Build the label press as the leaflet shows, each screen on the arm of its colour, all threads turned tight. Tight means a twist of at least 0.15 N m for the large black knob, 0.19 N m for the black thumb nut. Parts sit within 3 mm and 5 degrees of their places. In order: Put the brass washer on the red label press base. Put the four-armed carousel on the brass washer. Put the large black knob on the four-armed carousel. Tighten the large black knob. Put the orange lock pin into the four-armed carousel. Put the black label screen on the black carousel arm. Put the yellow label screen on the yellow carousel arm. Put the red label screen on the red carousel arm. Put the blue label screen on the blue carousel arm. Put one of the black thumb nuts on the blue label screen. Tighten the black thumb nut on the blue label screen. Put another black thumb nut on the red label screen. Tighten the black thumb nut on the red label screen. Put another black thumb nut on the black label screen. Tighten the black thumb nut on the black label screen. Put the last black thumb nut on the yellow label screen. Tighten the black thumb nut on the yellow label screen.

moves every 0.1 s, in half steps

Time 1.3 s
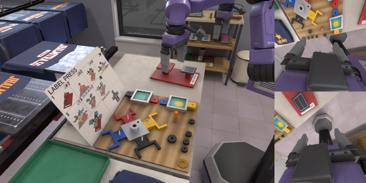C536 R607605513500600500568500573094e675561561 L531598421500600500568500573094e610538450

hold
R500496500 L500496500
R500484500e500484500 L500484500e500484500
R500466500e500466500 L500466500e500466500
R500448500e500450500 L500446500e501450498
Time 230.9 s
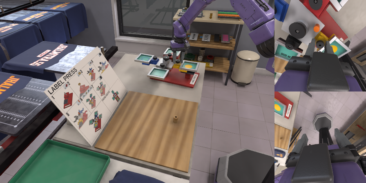C536 R653580515500600500593500536094e736536529 L555648522500600500598500521034e588534472

L500500500500352500500
L500500500500352500500
L500500500500352500500
L502500501500354500500
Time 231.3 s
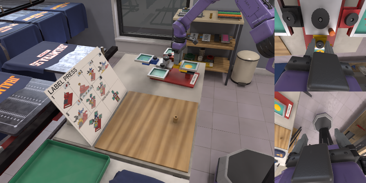C536 R653580515500600500593500536094e736536529 L555648522500600500546500589034e597535478

L500498500500354500500
L500498500500354500500
L501500498500352500500
L500500500500352500500
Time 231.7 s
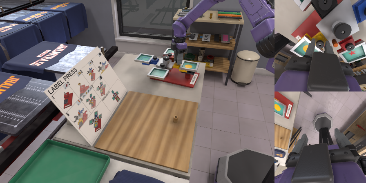C536 R653580515500600500593500536094e736536529 L555648522500600500461500592034e604537483

L500500500500352500500
L500500500500352500500e540522524
L500500500500356500500
L501500498500374500500
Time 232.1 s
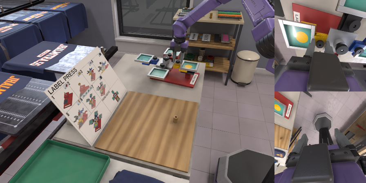C536 R653580515500600500593500536094e736536529 L555648522500600500404500529034e610541487

L500500500500404500500
L500500500500466500500
L500500500500528500465
L500500500500586500500
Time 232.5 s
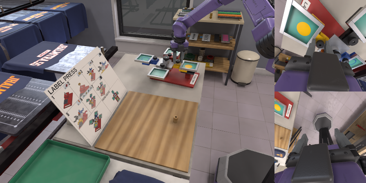C536 R654580515500600500593500536094e736536529 L555648522500600500400500493032e612542488

L500500500502622501500
L500500500502640501500e475484483
L500500500500648500500
L500500500500648500500
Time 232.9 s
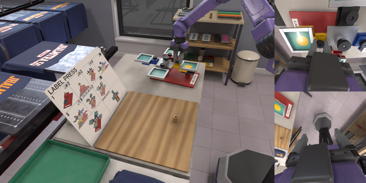C536 R654580515500600500593500536094e736536529 L555648522500600500426500567025e608539485

L500500500500648500500
L500500500500648500500
L500500500500648500500
L499500502501648498500
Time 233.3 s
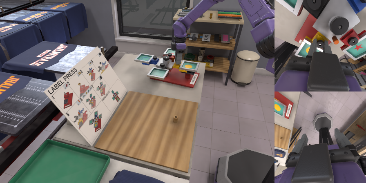C536 R654580515500600500593500536094e736536529 L555648522500600500504500600025e601536481

L499500502501648498500
L499500502501648498500
L499500502500648500500
L499500502500648500500
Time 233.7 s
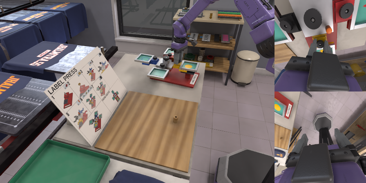C536 R654580515500600500593500536094e736536529 L555648522500600500580500560025e593535475

L500500500500648500500
L500500500500648500500
L500500500500646500500
L502500501498646499500
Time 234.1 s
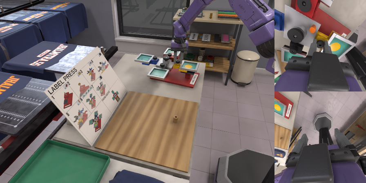C536 R653580515500600500593500536094e736536529 L555648522499600500597501477025e584535468

L502500501498646499500
L502500501498648499500
L500500500501644498500
L500500500501626498500
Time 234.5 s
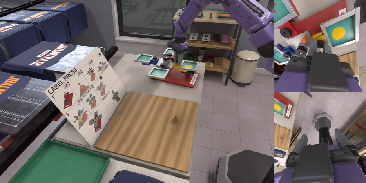C536 R653580515500600500593500536094e736536529 L555648522499600500545500410025e575538462

L501500498501600498500
L501500498500562500500
hold
hold
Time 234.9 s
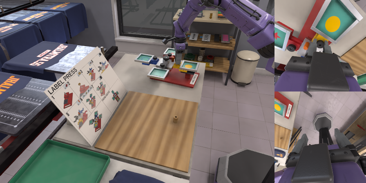C536 R653580515500600500593500536094e736536529 L555648522500600500500500400025e571541458

hold
hold
hold
L501500498498472499510
L501500498498442499509
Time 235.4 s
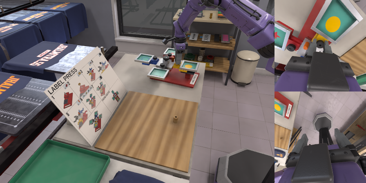C536 R653580515500600500593500536094e736536529 L555649522500600500507500400035e571541458

L501500498498402499500
L502498501500376500500
L500498503500358500500
L499498502500352500500
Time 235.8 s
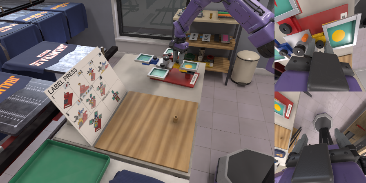C536 R653580515500600500593500536094e736536529 L555648522500600500572500430034e577537464

L499500502500350500500
L500500500500350500500
L500500500500350500500
L500500500500352500500
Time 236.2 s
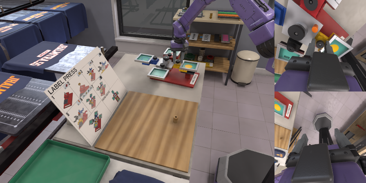C536 R653580515500600500593500536094e736536529 L555648522500600500599500512034e587535470

L500500500500352500500
L500500500500352500500
L500498500500350500500
L500498500500350500500
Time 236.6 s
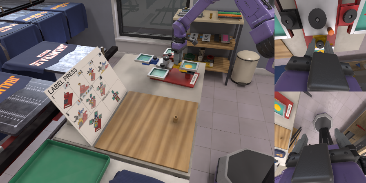C536 R653580515500600500593500536094e736536529 L555648522500600500553500585034e595535477

L500500500500352500500
L501500498500352500500
L500500500500352500500
L500500500500354500500
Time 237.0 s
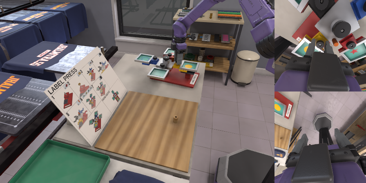C536 R653580515500600500593500536094e736536529 L555648522500600500468500595034e603537482

L500500500500372500500
L502500501500404500500
L501500498500464500500
L500500500500524500466e498498499
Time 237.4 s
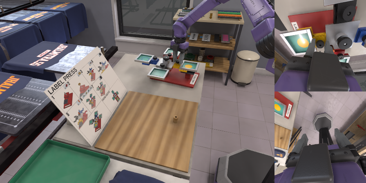C536 R654580515500600500593500536094e736536529 L555648522500600500427500569031e608539485

L498500499500582500500
L500500500500618500500
L500500500500638500500
L500500500500642500500
